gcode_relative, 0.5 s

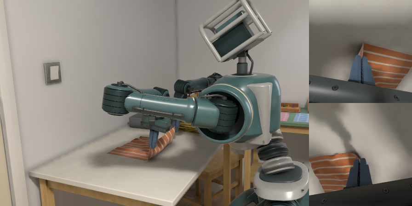R 368 -179 845, 19 0 -98, -98 1 -19, 2. L 369 61 843, 19 0 -98, 98 0 19, 2. Base. Camera -169 1098 1237, 44 -88 -19, -90 -44 -4

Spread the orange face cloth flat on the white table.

T1 G91 G1 X-30.3 Y-0.3 Z-27.4 A0.1 B2.5 C0.0 S3.0
T2 G91 G1 X-30.7 Y-0.5 Z-27.0 A0.1 B2.5 C0.0 S0.0
